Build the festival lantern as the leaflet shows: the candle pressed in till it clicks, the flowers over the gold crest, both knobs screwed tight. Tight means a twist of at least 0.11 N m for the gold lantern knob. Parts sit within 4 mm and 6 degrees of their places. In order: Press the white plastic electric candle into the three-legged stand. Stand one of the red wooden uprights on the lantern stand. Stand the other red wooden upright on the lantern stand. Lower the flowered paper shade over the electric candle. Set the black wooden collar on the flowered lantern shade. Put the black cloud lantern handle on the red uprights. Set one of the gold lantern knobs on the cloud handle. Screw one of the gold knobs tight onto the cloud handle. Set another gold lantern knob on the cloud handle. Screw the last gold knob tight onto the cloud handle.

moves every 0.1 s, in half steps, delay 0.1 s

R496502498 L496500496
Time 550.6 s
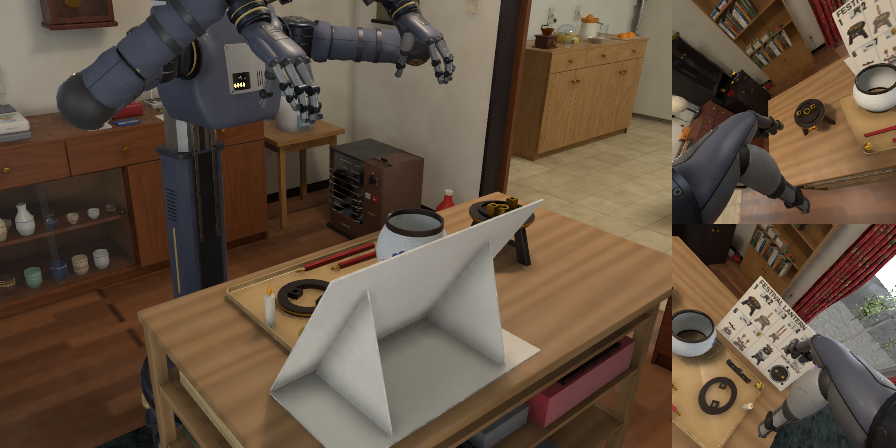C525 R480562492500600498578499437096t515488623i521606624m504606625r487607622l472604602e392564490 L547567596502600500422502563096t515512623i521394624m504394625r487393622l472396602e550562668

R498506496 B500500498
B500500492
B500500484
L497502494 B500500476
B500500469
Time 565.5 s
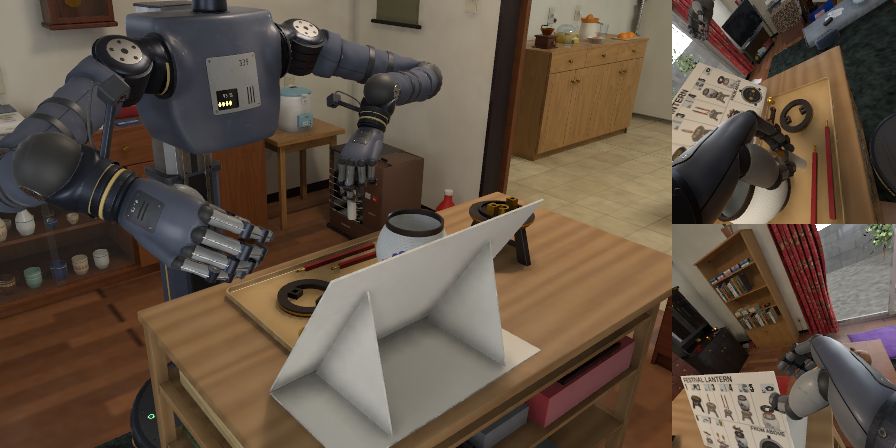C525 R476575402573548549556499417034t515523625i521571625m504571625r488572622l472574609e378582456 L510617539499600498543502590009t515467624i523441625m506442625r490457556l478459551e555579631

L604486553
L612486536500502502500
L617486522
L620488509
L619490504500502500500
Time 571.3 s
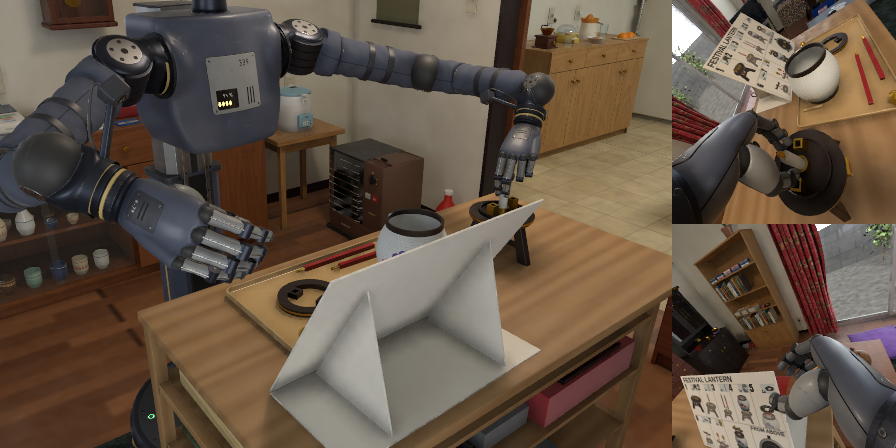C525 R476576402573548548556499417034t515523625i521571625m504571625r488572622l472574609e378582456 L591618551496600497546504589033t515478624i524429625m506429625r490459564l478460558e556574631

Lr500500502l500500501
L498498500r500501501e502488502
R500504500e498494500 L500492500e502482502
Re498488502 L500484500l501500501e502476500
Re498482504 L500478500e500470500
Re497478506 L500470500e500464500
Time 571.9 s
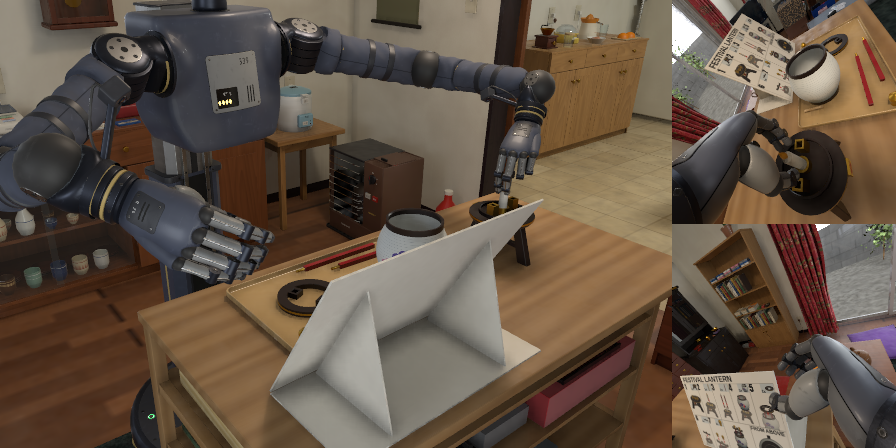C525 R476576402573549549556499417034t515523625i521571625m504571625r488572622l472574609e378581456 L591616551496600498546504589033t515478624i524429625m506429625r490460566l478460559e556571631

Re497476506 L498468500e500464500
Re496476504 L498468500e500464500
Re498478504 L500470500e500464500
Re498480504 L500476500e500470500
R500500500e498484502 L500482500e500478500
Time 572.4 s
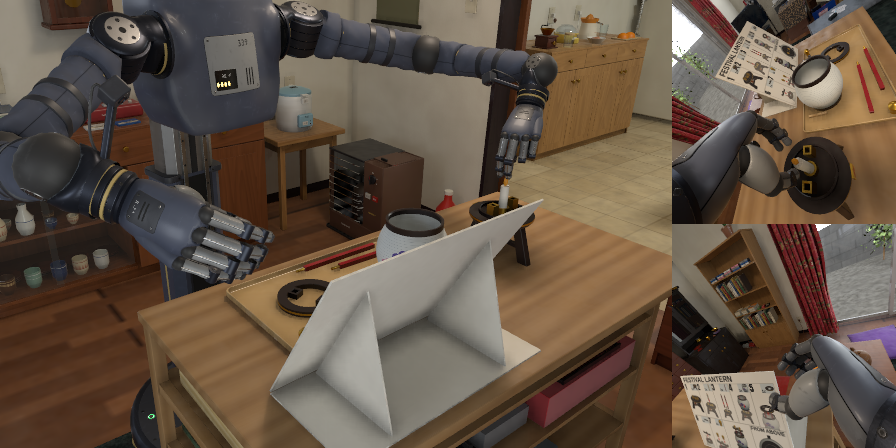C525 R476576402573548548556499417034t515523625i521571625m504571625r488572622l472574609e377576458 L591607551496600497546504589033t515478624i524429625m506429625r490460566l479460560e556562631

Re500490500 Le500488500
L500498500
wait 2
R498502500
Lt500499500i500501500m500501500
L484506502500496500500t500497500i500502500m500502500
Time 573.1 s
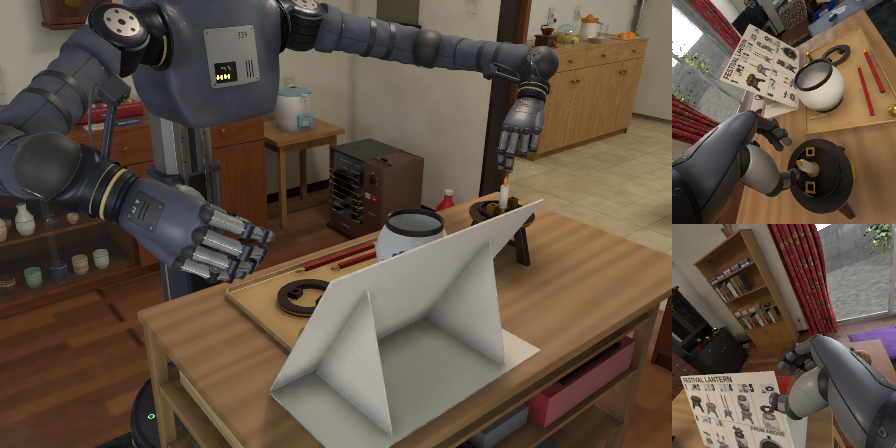C525 R476576402573548548556499417034t515523625i521571625m504571625r488572622l472574609e377574458 L591605551496600497546504589033t515478624i524429625m506429625r490460566l479460560e556560631

L460514504500488500500t500492499i499504500m500504499r500499498l500500498
L432522507500476500500t500499500i500501500m501500500r500499500l500501500
L406530508500468500500i500499500m500499500
L390534510500464498500r500500501
L384536510502462498500
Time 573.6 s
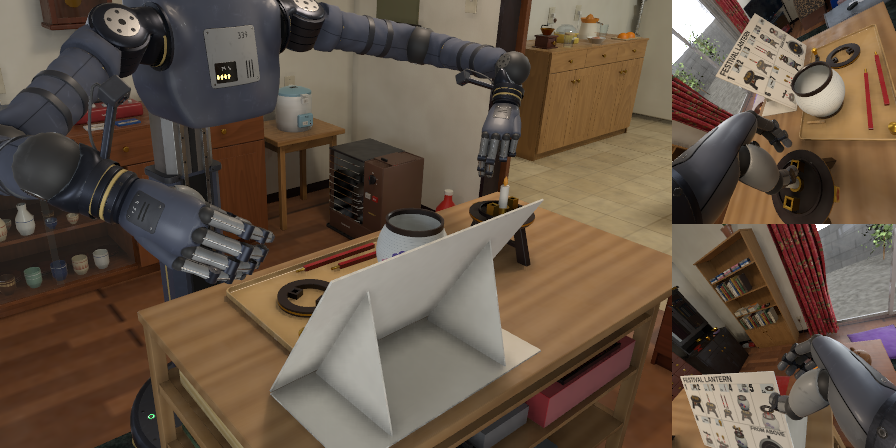C525 R476576402573548549556499417034t515523625i521571625m504571625r488572622l472574609e377574458 L577609552497600497531503595028t515474624i524431625m507431625r490459565l479461559e552559644

L384538508502462500500
L386538506500462500500
L388538504500464500500
L391538499500464502500
L394540489502464502500
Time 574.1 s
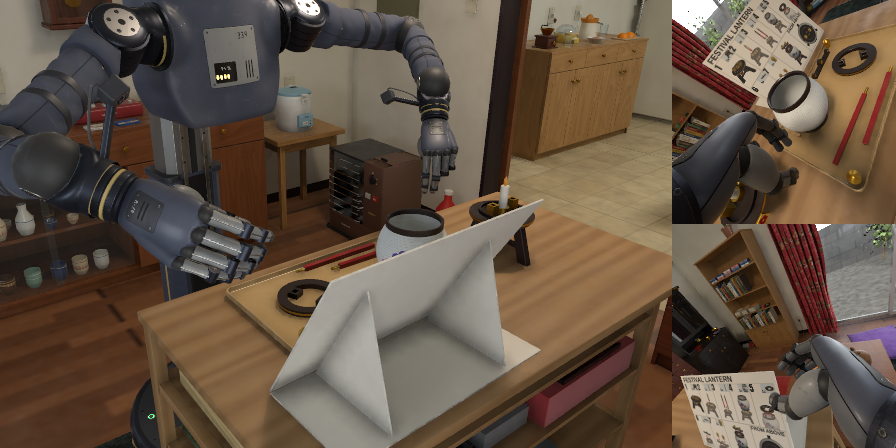C525 R475576402573548549556499417034t515523625i521571625m504571625r488572622l472574609e377574458 L546619554500600498496502600030t515476624i524430625m506430625r490460566l479461560e545555657

L397546475502462500500
L403548458500460498500e510598423
L417550436500458498500
L432552425500460498500
L444556429502466500500
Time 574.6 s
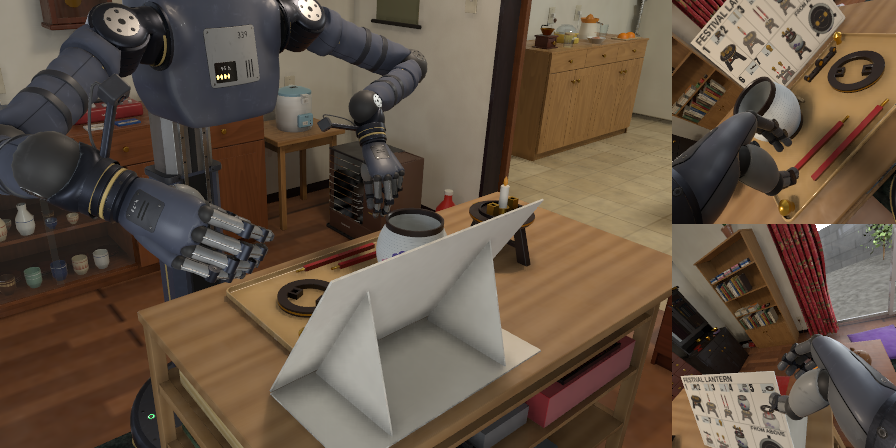C525 R476575402573549548556499417034t515523625i521571625m504571625r488572622l472574609e377574458 L519631546500600499461501592030t515476624i524430625m506430625r490460566l479461560e546577641

L458554446502474500500
L477550468502484498500
L491540487
L498524496500498500500
hold
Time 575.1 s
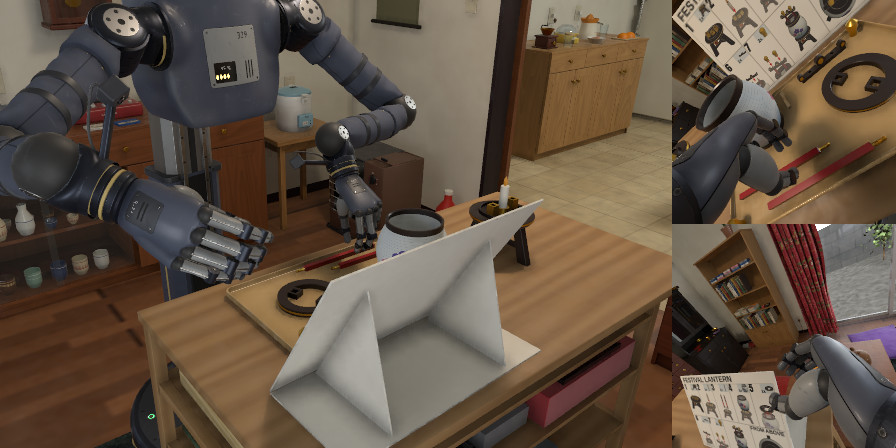C525 R475576402573548548556499417034t515523625i521571625m504571625r488572622l472574609e377574458 L510644533500600501443500582030t515476624i524430625m506430625r490460566l479461560e538597623

L500502500
hold
hold
L502526500t500498500i500502500m500503500
L502548500t500495500i500505500m500505500e496504504
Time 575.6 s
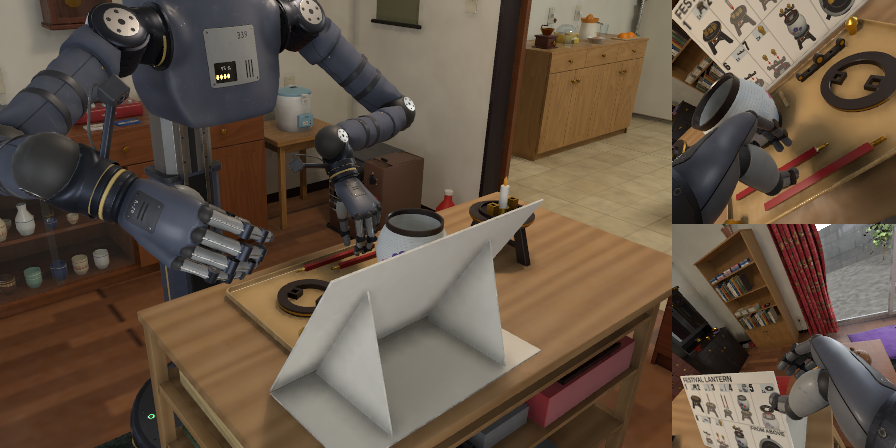C525 R475576402573548548556499417034t515523625i521571625m504571625r488572622l472574609e377574458 L509645533500600500442500582030t515476624i524430625m506430625r490460566l479461560e538598623

L500544500e496504502
L500528500t500496500i500505500m500505500e498502502
L500516500t500496500i500505500m500505500
Li500505500m500505500
Lt500496500i500506500m500505500
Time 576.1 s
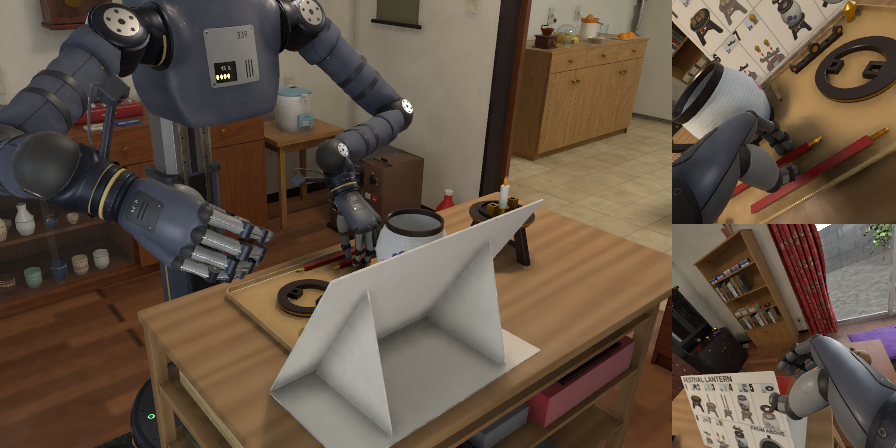C525 R475575402573548548556499417034t515523625i521571625m504571625r488572622l472574609e377574458 L510652533500600500442500582020t515471624i524436626m506437625r490460566l479461560e537599624

Lt500494500i500507500m500505500
Li500507500m500505500
L500508502t500492499i500509499m500505500
L500502502t500490499i499510499m500505500
L498488502t500497499i499508498m500501499
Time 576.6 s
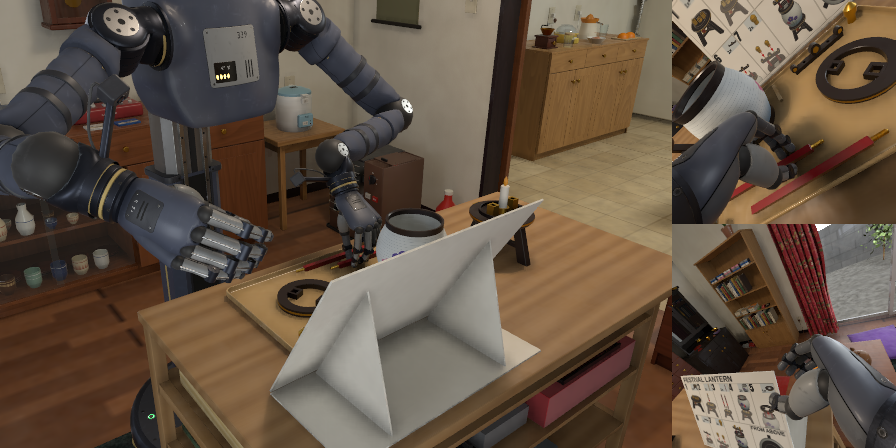C525 R475576402573548548556499417034t515523625i521571625m504571625r488572622l472574609e377574458 L510652533500600500442500582010t515468625i525441627m506444626r490460566l479461560e537599624

L498462502t501493498i499504498m500504498
L500446502t502487495i499504497m500506496r500500497l500499498
L500464502t503482494i499504498m500508496l501500497
Lt502484495i498506498
L500500498m499508496r500500497l501499497
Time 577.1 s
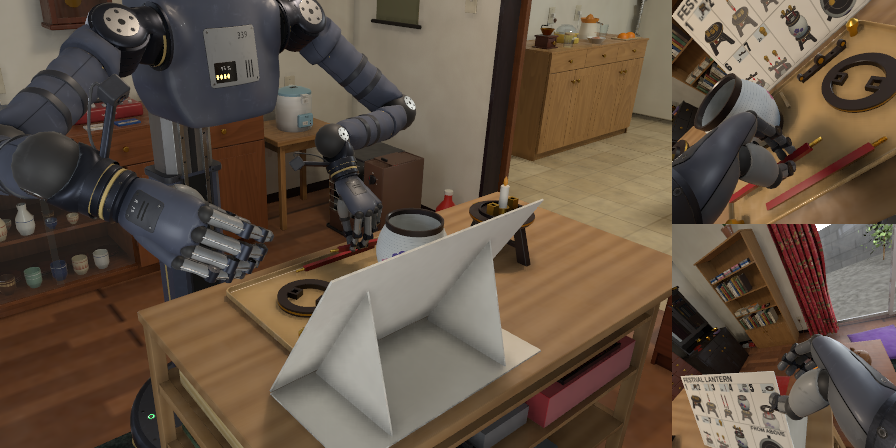C525 R475575402573548548556499417034t515523625i521571625m504571625r488572622l472574609e377574458 L510643533500600500442500582005t515465624i524445626m507445625r490460564l479461558e538597623

Li498508497l501500497
L500498500r500500497
L500476500496498496500r500500497l500500498
L504450502493494493500e512488495
L523430510487488489500i498507498r499499497l500499498e519478504
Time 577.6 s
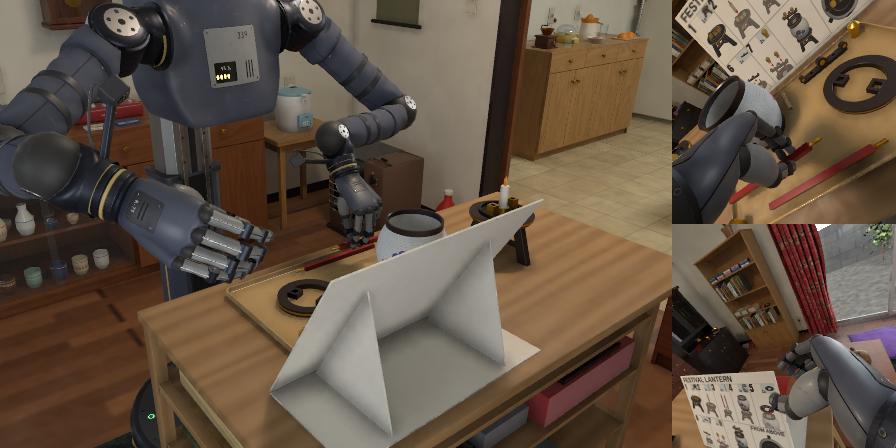C525 R476576402573548548556499417034t515523625i521571625m504571625r488572622l472574609e377574458 L510641533501600499442502581005t515465624i524445626m506445625r491460560l480461554e539597623

L546418517481480488500
L569420525477474488500
L586428531473470489500r500499499l500499499
L594438532469466491500
L598446532465462494500e510446571
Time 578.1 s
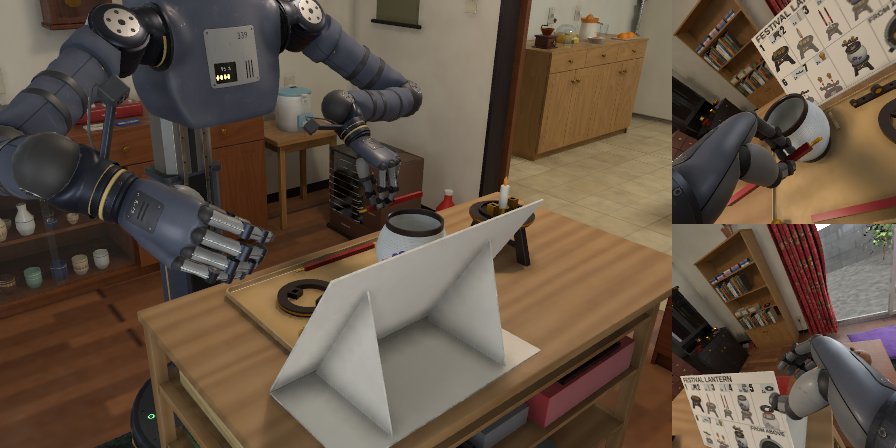C525 R475576402573548549556499417034t515523625i521571625m504571625r488572622l472574609e377574458 L525620538513597482428522566005t515465624i524445626m506445625r490459557l479460552e543589632

L598450534461460496500t501485495i499507497r500499499l500499499e503444570
L596452532456460499500e499446564
L590456531454462501500
L586460531452462503500
L582462530450464503500
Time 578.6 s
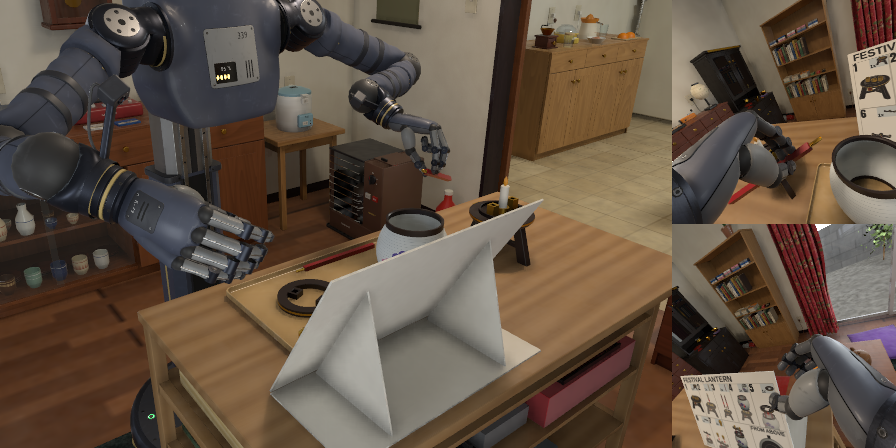C525 R475576402573548549556499417034t515523625i521571625m504571625r488572622l472574609e377574458 L552605545527584454412541524005t515465624i524445626m506445625r490458556l478458551e543575650

L575464526450468503500
L571468525448470505500
L569470523446470506500
L567472523444472506500
L565474521444476504500e499490506
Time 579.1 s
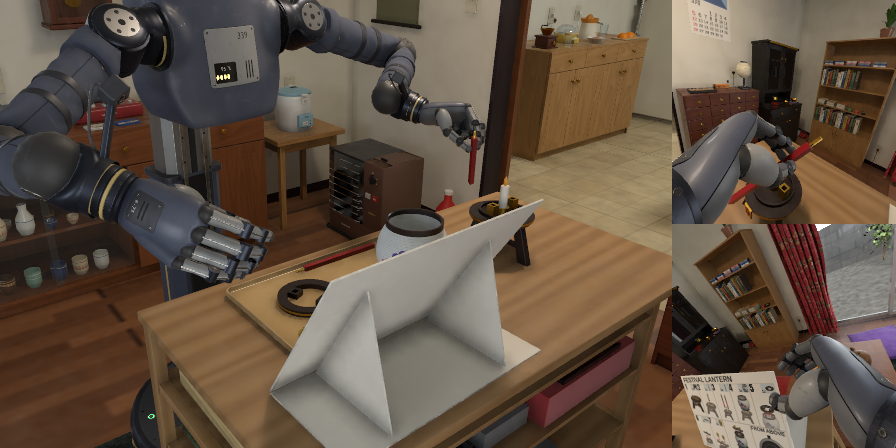C525 R475576402573548548556499417034t515523625i521571625m504571625r488572622l472574609e377574458 L573593552542557429410536476005t515465624i524445626m506445625r490458556l478458551e541568659

L562478520444478504500
L558480518444480504500e492518501
L548486513452486503500e474554501
R500502500 L537490510462490502500e456582501
L532498513472490501500i498506498m499509495r499499500e451584495
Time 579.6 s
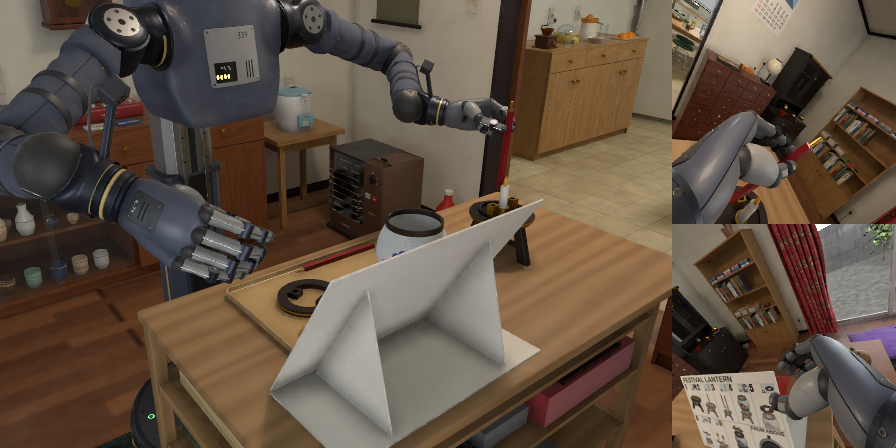C525 R476576402573548548556499417034t515523625i521571625m504571625r488572622l472574609e377574458 L590586556554520418416513447005t515465624i524445626m506445625r490458556l478458551e538573660

L527508511482492500500e463560494
L521516508490496501500e475536495
L510512503e490516497
hold
hold
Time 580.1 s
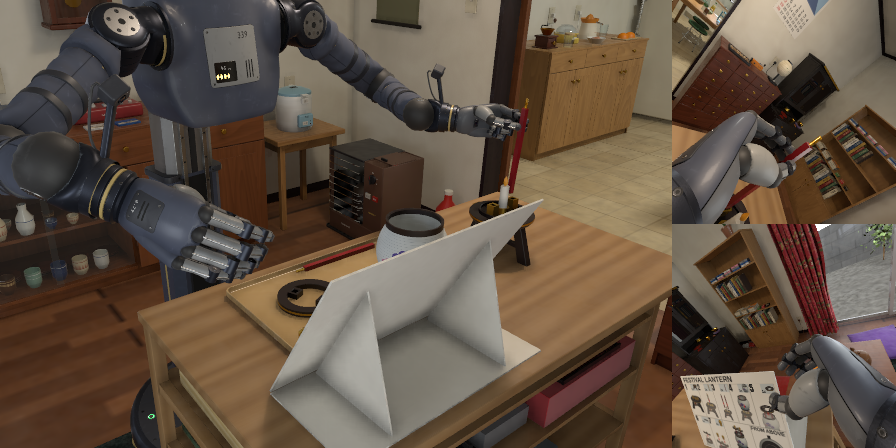C525 R476576402573548548556499417034t515523625i521571625m504571625r488572622l472574609e377574458 L596586559559508419419503441005t515465624i524445626m506446625r490457556l478458551e529588658

hold
hold
L500506498498498496500
L500512496497494492500e486530485
L500512498e482532486
L500508500e485520494
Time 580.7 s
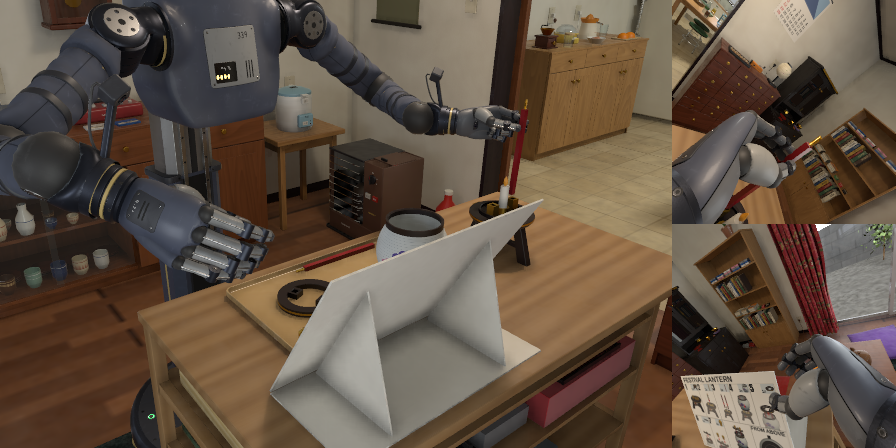C525 R476576402573548548556499417034t515523625i521571625m504571625r488572622l472574609e377574458 L596587558560505420420505440005t515465624i524445626m506446625r490457556l478458551e527591657

L500506500e494506499
hold
hold
hold
L498504500498500500500
L498506500498498500500e489516493
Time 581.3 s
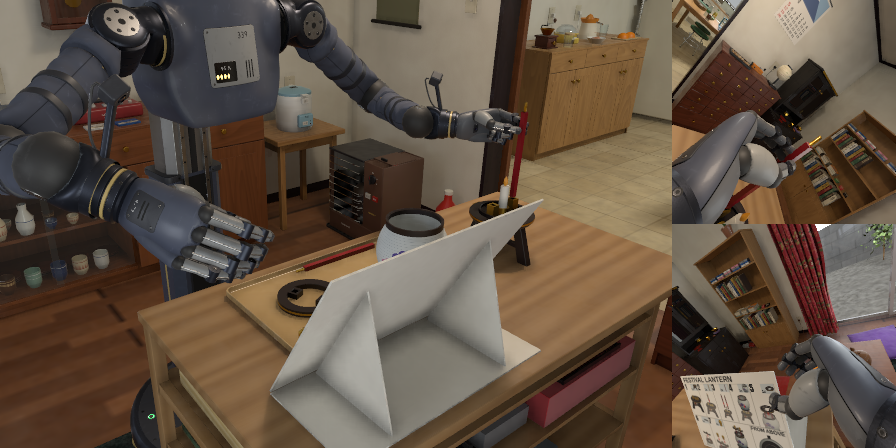C525 R476576402573548548556499417034t515523625i521571625m504571625r488572622l472574609e377574458 L596588558561505421421505439005t515465624i524445626m506446625r490457556l478458551e525594656

L500508500e483522492
L500512500e485518494
L500516500e485516496
L500522500e483518494
L500524500t500485495i499506498e481518494
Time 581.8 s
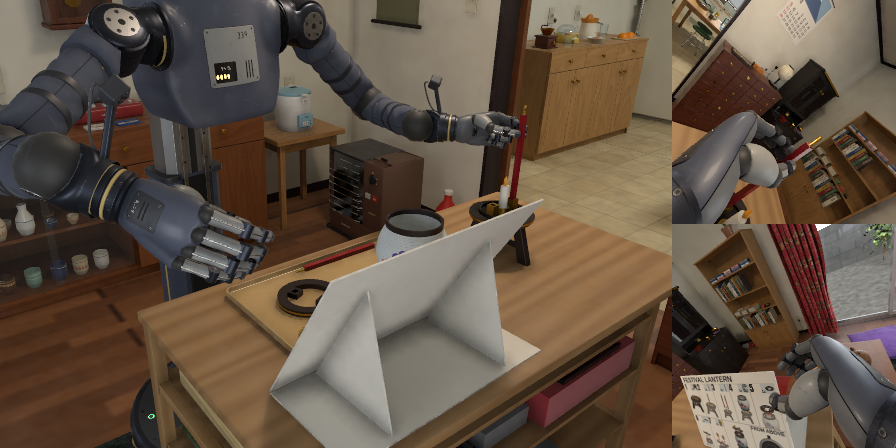C525 R476576402573548548556499417034t515523625i521571625m504571625r488572622l472574609e377574458 L596590558562504421421505439005t515465624i524445626m506446625r490457556l478458551e521599654

L498526500e479520492
L500522500e481518492
L500516500e485514494
L500510500
hold
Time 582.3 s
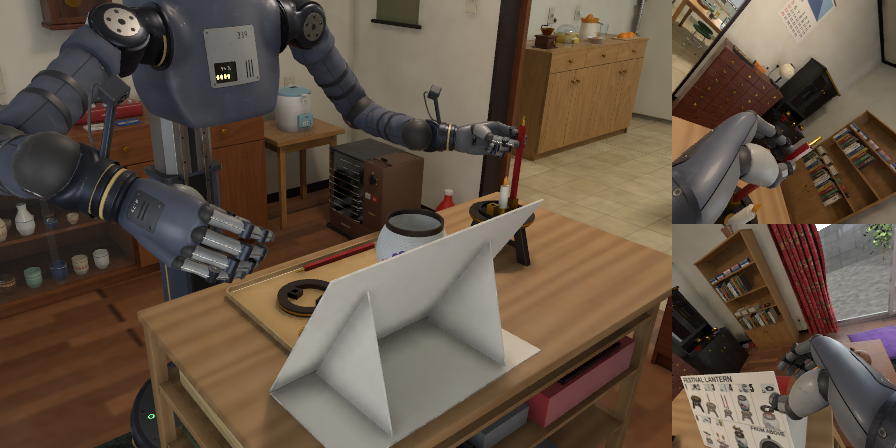C525 R476576402573548548556499417034t515523625i521571625m504571625r488572622l472574609e377574458 L596596558562504421421505439005t515465624i524445626m506446625r490457556l478458551e515605652

hold
hold
L498504502t500493498i499503499m500504498e494502501
L496502504500500500500t499500500i500501500m500501500e488506501
Lt500502500i500498500m500499500
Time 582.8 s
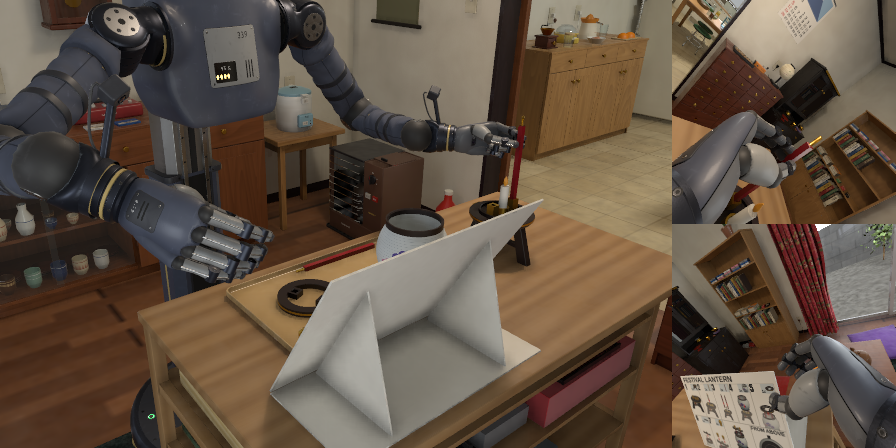C525 R476576402573548548556499417034t515523625i521571625m504571625r488572622l472574609e377574458 L596596558562504421421505439006t515466624i524444626m506445625r490457556l478458551e514605651

Lt500503500i500497500m500497500
Lt500503500i500496500m500496500
Lt500507500i500490500m500491500r500501502l500501501
Li500490500m500490500r500500504l501502505
Li500492499r500501504l500501504
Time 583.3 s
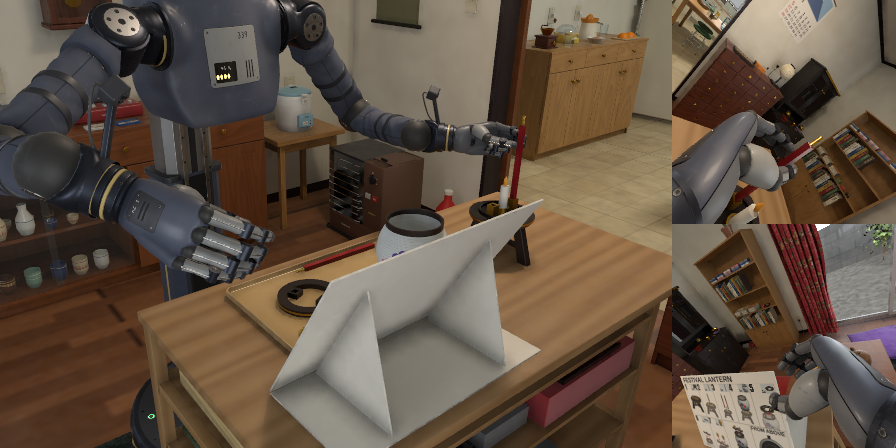C525 R476576402573548548556499417034t515523625i521571625m504571625r488572622l472574609e377574458 L596596559562504421421505439019t515472625i524437626m506438625r490458557l478459551e513606651

Lt500501500r501503504l501502504
Lr501502504l500501504
Lr500501505l501501504
Ll500500503
Li499501500
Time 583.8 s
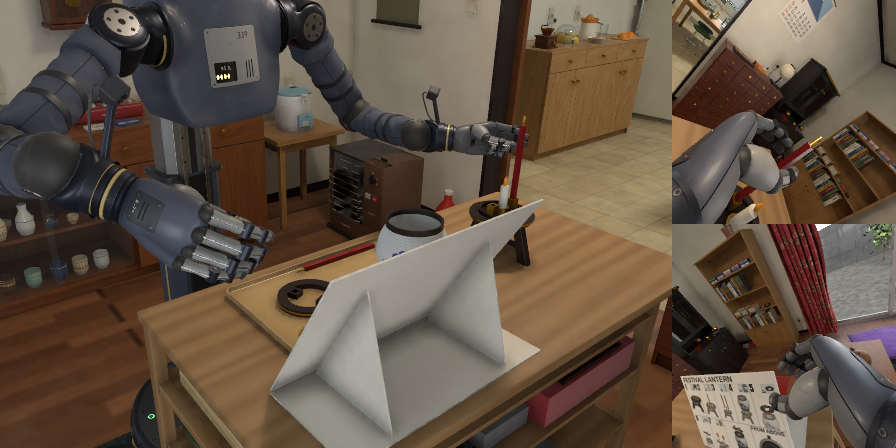C525 R476576402573548548556499417034t515523625i521571625m504571625r488572622l472574609e377574458 L596596559562504421421505439027t515474625i524432625m506433625r490460564l479461558e513606651

Lt500501500i499499500m500498500r500500501l500500501
L487502513t500502500e479506508
L467504530i500498500m500498500e445518516
L438512527515488504500e429534497
L412522509533470511500e438544464
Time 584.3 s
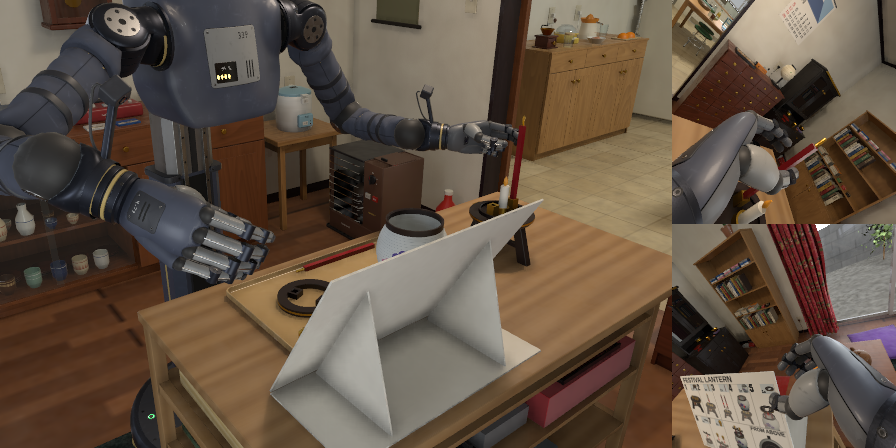C525 R476576402573548549556499417034t515523625i521571625m504571625r488572622l472574609e377574458 L591596563563505422422505438030t515476625i523430625m506431625r490460566l478461560e507608653

L398534487546464517500e453546439
L392540469553470523500e461546420
L393544461553484527500e466540421
L397546459551496529500e468530429
L399548458549510529500e474520446
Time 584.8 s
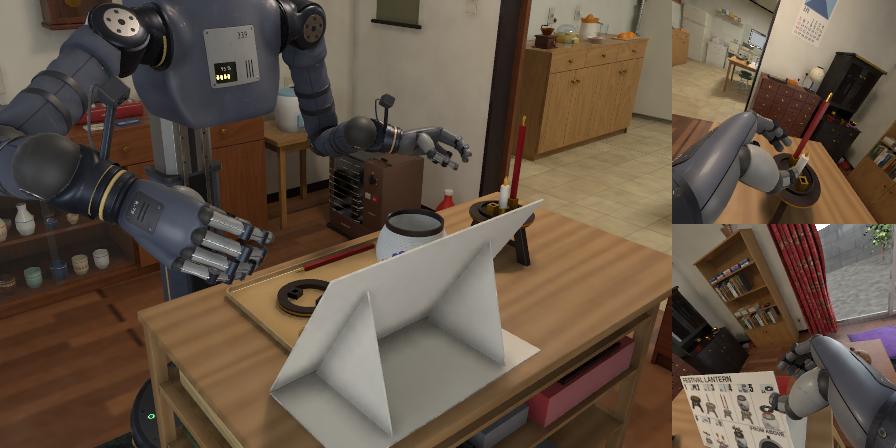C525 R476576402573548548556499417034t515523625i521571625m504571625r488572622l472574609e377574458 L563607558572548450435523428031t515476625i523430625m506430625r490460566l478461560e493619638

L399548458547524529500e480512464
L403546460547536527500e488506483
L409544461547546525500e497502494
L416544465543554522500e508498503
L422540468538558518500e519494510
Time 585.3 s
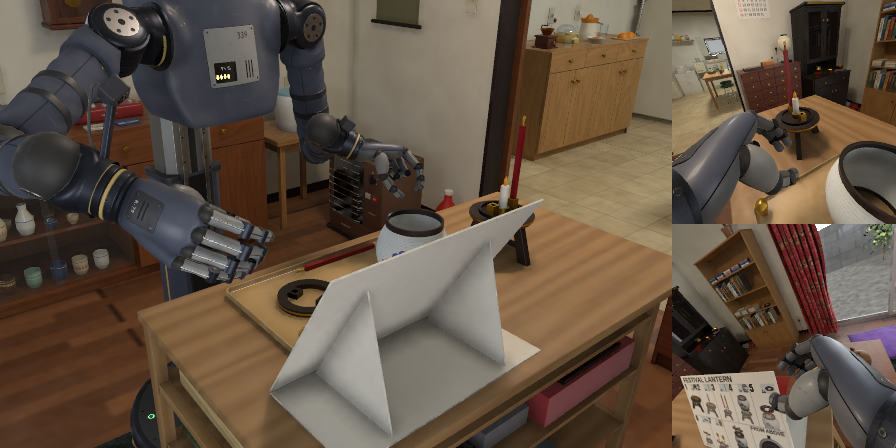C525 R476576402573548548556499417034t515523625i521571625m504571625r488572622l472574609e377574458 L536620548544582463412530463031t515476625i523430625m506430625r490460566l478461560e487622631

L428536469536560514500e528492513
L435536471533562511500e533490511
L439534474531564509500e539490512
L443534476529566505500e543486508
L447534475526566503500e551486505
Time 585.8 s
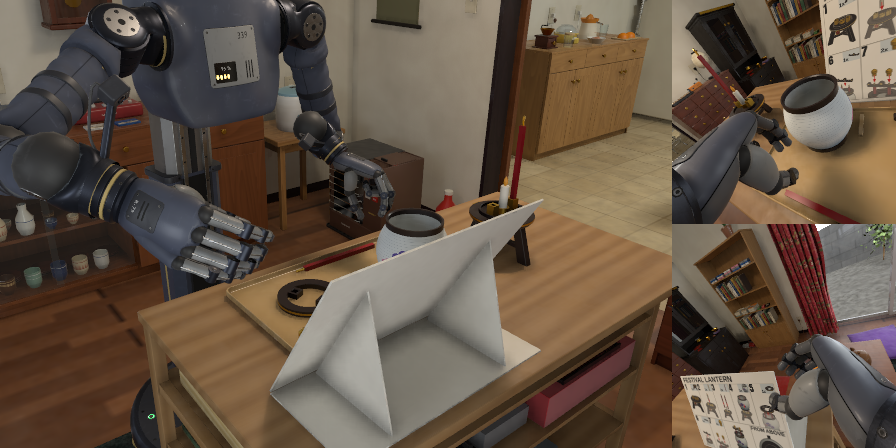C525 R476576402573548548556499417034t515523625i521571625m504571625r488572622l472574609e377574458 L517630541516596475406522527031t515476625i523430625m506430625r490460566l478461560e494620635

L449534477526566501500e554484498
L456532481522562500500e552484497
L464532484518554498500e546484497
L475534489512538499500
L485536494506522499500
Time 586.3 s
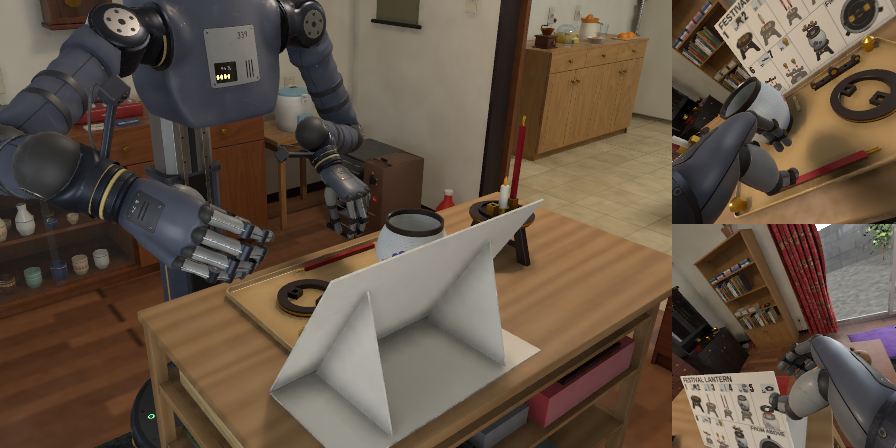C525 R476576402573548548556499417034t515523625i521571625m504571625r488572622l472574609e377574458 L504639536507599490435512575031t515476625i523430625m506430625r490460566l478461560e507616635

L492528497
hold
L500504500500500500500
hold
hold
hold
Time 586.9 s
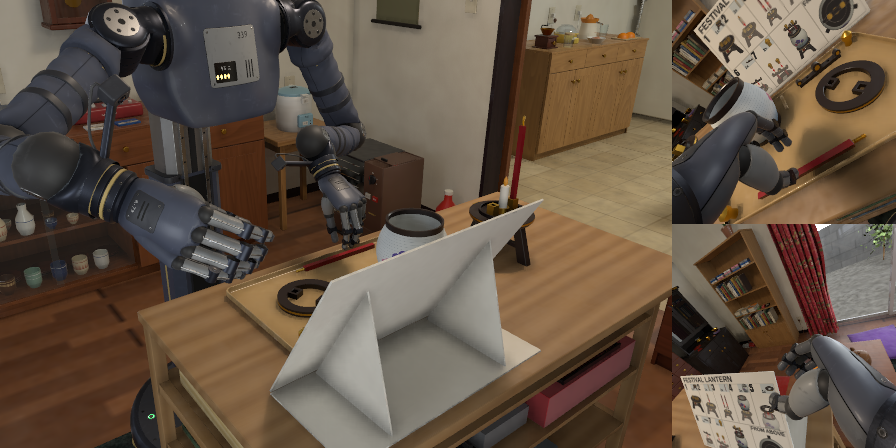C525 R476576402573548548556499417034t515523625i521571625m504571625r488572622l472574609e377574458 L503643536507599492440511580031t515476625i523430625m506430625r490460566l478461560e508615636

L500524500
L502544500
L502540502
L500524500
L500512498
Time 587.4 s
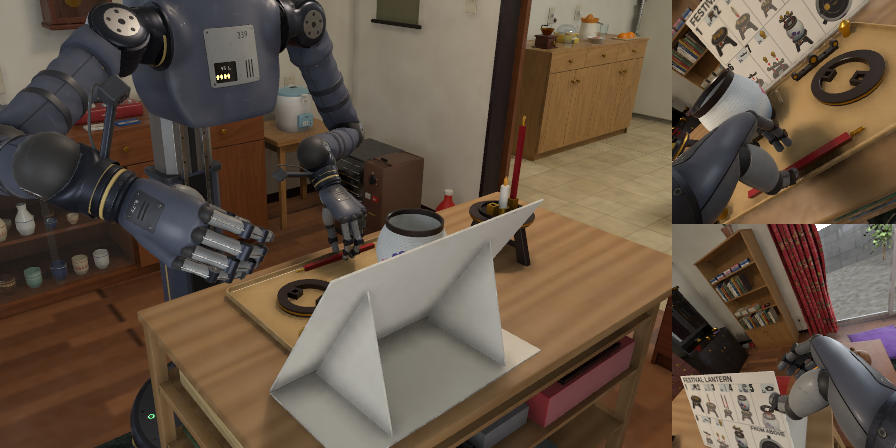C525 R476576402573548548556499417034t515523625i521571625m504571625r488572622l472574609e377574458 L503650536507599492440511580031t515476625i523430625m506430625r490460566l478461560e507615637

L502506496
L505506493
L507506491
L509506489
L509504487
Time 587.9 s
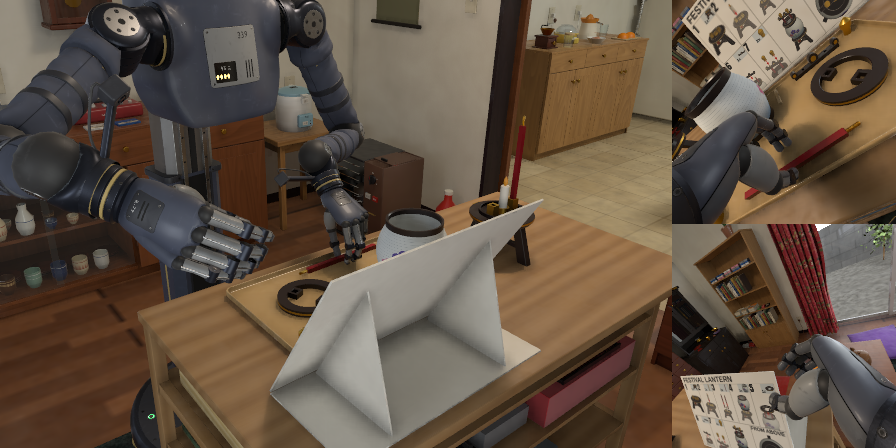C525 R476576402573548548556499417034t515523625i521571625m504571625r488572622l472574609e377574458 L504651534507599492440511580031t515476625i523430625m506430625r490460566l478461560e507616637

L503498494
L498490502
L498472504
L502458500e517498488
L502470498
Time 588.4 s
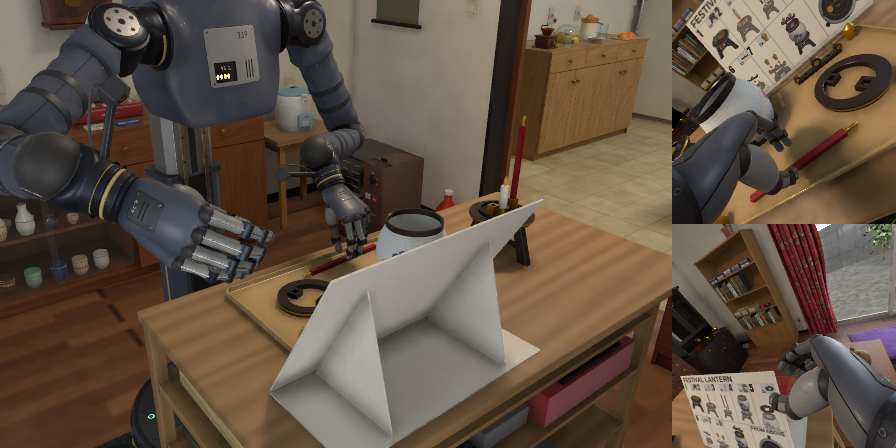C525 R476576402573548548556499417034t515523625i521571625m504571625r488572622l472574609e377574458 L505647533507599491440511579031t515476625i523430625m506430625r490460566l478461560e508616635

L500492500
hold
hold
L492488503507492507500
L486478503513484513500
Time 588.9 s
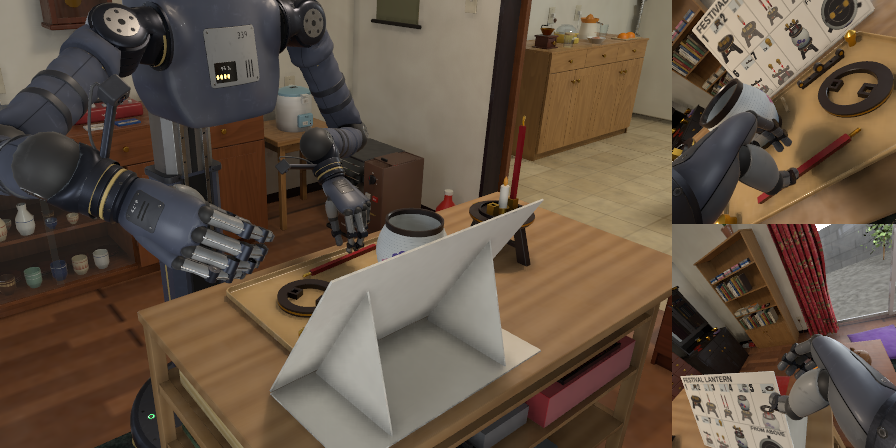C525 R476575402573548548556499417034t515523625i521571625m504571625r488572622l472574609e377574458 L505644534506600493440510579031t515476625i523430625m506430625r490460566l478461560e509616634

L488498501513486511500
L494524501
L498524500502498502500
hold
hold
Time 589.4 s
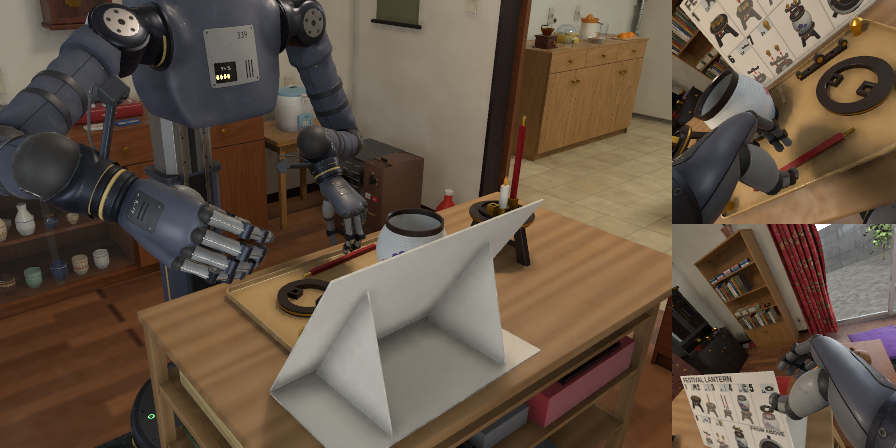C525 R476576402573548548556499417034t515523625i521571625m504571625r488572622l472574609e377574458 L503644534500600500433500574031t515476625i523430625m506430625r490460566l478461560e506618629

hold
hold
hold
L500528500t500494500i500504500m500505500
L500550500
